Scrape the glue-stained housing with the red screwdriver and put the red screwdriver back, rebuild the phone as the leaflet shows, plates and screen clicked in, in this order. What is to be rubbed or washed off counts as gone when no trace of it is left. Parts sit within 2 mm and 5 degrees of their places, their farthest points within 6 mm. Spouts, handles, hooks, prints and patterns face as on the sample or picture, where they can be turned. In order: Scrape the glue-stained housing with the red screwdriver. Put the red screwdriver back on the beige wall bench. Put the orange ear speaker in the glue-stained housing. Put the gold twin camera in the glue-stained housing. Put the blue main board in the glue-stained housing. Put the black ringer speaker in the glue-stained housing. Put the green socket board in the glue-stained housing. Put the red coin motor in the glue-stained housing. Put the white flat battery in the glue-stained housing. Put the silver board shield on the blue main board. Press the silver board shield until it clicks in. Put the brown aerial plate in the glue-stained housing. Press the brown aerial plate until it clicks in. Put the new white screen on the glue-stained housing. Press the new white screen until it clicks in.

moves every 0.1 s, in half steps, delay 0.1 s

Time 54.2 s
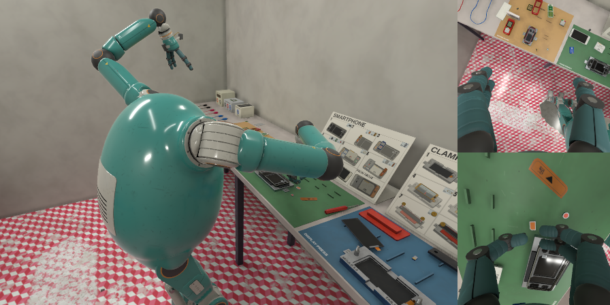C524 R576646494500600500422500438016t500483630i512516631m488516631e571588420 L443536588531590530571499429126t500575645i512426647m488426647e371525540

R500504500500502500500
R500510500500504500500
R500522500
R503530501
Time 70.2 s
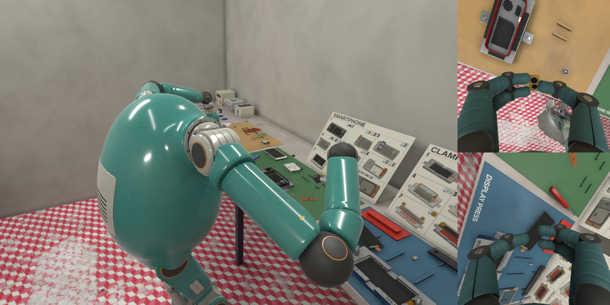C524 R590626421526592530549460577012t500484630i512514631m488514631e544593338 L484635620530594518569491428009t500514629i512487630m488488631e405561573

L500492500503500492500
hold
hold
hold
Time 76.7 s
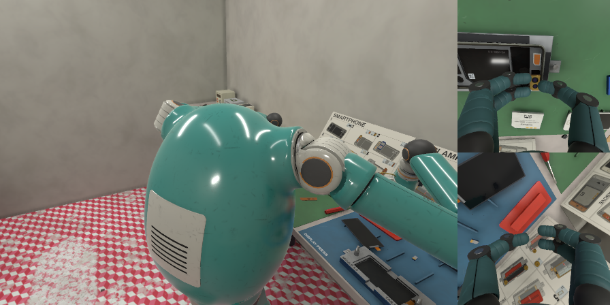C524 R636626428516592536525461589012t500484630i512514631m488514631e616593336 L548648530495600506460493591009t500515630i512489631m488489630e477583527

L498514502
L500510500
L500504500
hold
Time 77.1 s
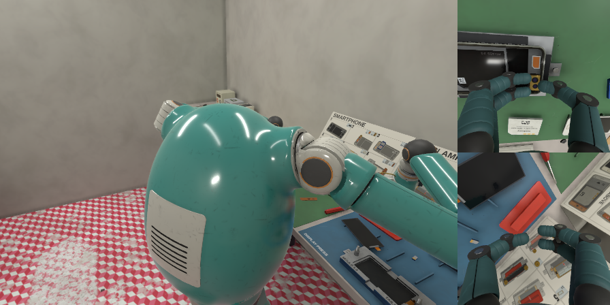C524 R636626428516592536525460589012t500484630i512514631m488514631e617593336 L548650531495600507460491591009t500515630i512489631m488489630e477584526

hold
Lt500498499i500501499m500501500
Lt500499500i500501500m500501500
Lt500502500i500498500m500498500
Lt500503500i500497500m500497500
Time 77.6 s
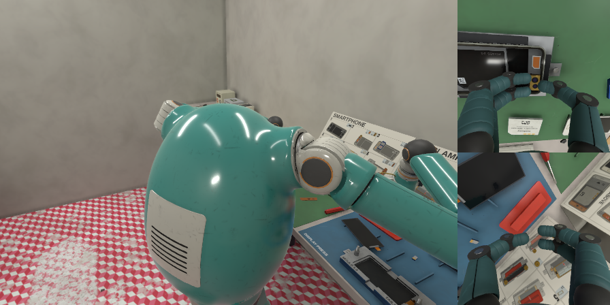C524 R636626428516592536525460589012t500484630i512514631m488514631e617593336 L548650531495600507460491591010t500515630i512488631m488488631e477584526

hold
Lt500501500i500498500m500498500
Lt500500499
Lt500499499i500499500m500499500
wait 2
R505500491500506502500t500493500i500508500m500508500 L500488500
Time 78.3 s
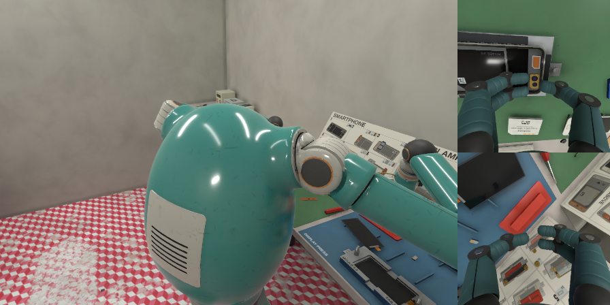C524 R636626428516592536525460588013t500484630i512514631m488514631e617593336 L548650531495600507460491591014t500516629i512485631m488485631e477584526

R511502480501516504500t500491500i500509500m500509500 L500474500
R522504462503530506500 L496450501500498498500
R531506446504540510500 L486432502501496494500
R541506432506552511500 L459428509502490477500
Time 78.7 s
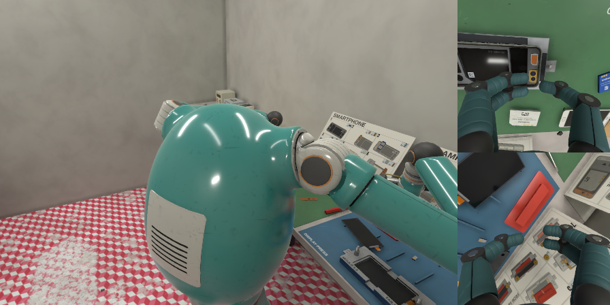C524 R640627421519592535543460581029t500476630i512522631m488522631e612594330 L547640531497600508458492590014t500516629i512485631m488485631e474579528

R546506423508560511500 L427438512502484461500
R545506419508562511500 L401462517502480451500
R545506419508562513500 L392480518502476451500
R547508421510562510500e460526478 L391490516500476462500e327462460
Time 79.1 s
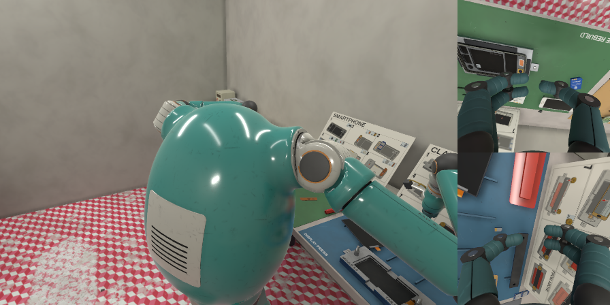C524 R650628404525592531577462550030t500475630i512523631m488523631e603598322 L529631534528595512445506583014t500516629i512485631m488485631e438576528

R549510421510562510500 L394490518500476476500
R547510419512562510500 L394490520500474488500
R547508421512562510500 L396492520500474498500
R546508421512560510500 L396492520498474502500
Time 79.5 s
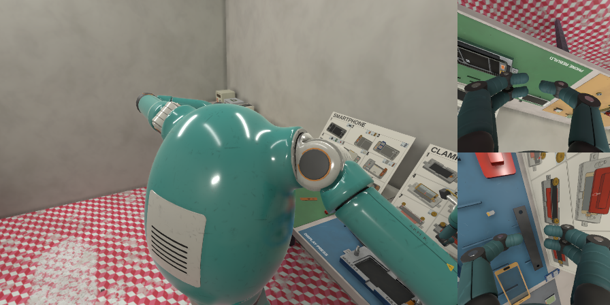C524 R661630387531591527594466506030t500475630i512523631m488523631e595603319 L506628538536592518432513572014t500516629i512485631m488485631e412563518

R547508421510560512500 L396492520498474502500
R548508423509560517500 L406490518500476502500
R548506425506560521500 L419492514500480502500
R547506429502558526500 L445496509500486502500
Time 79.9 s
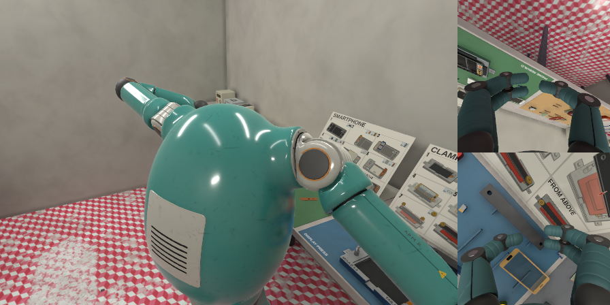C524 R671632369530593520590480462030t500475630i512523631m488523631e595604319 L486627542531592524420512559014t500516629i512485631m488485631e402545506

R545506431499554531500 L467498508500490502500
R544506434495554531500 L485500505
R544506434491554530500e554450521
R544512434489554530500e557438523
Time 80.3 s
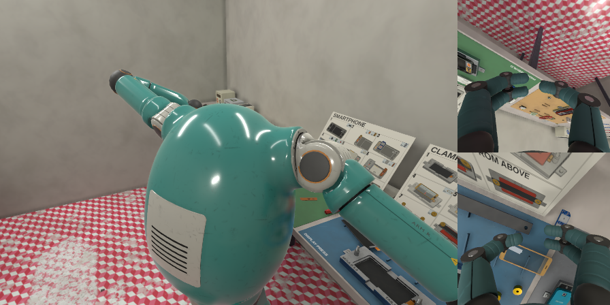C524 R681633354513599509570497428030t500475630i512523631m488523631e605597323 L481626543530592525417511555014t500516629i512485631m488485631e401541504

R544520436486554527500
R532540448487542520500 L500500500
R521554466490528514500
R511550482495514505500
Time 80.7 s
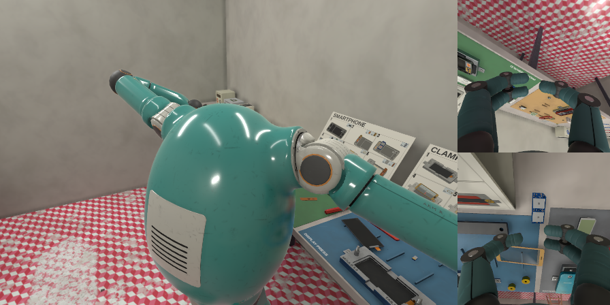C524 R688641343498600500544501410030t500475630i512523631m488523631e615590332 L481626543529592525417511555014t500516629i512485631m488485631e401541504

R503532495
R500516500
hold
R500502500
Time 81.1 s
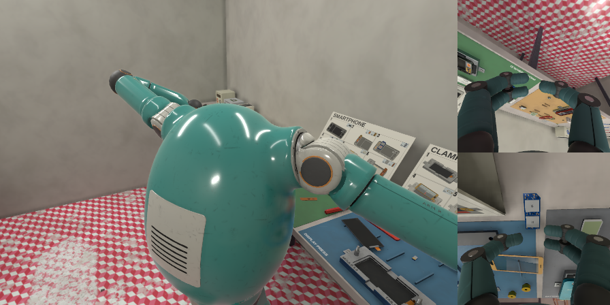C524 R688645342498600499542500409030t500475630i512523631m488523631e615592333 L481626543529592525417511555014t500516629i512485631m488485631e401541504

hold
hold
R502504502
R507508505500502500500
R514518508500504498500
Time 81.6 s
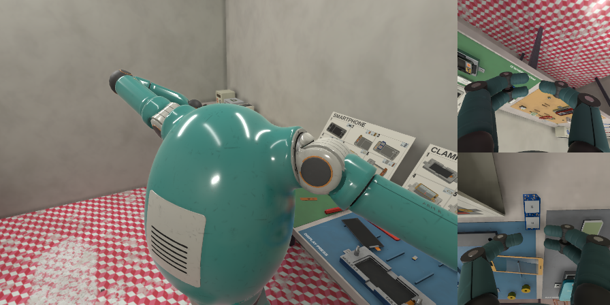C524 R689646343498600499542500409030t500475630i512523631m488523631e616592334 L481626543529592525417511555014t500516629i512485631m488485631e401541504

R516526509500504498500
R511532506500502498500
R509532505500502498500
R505524503
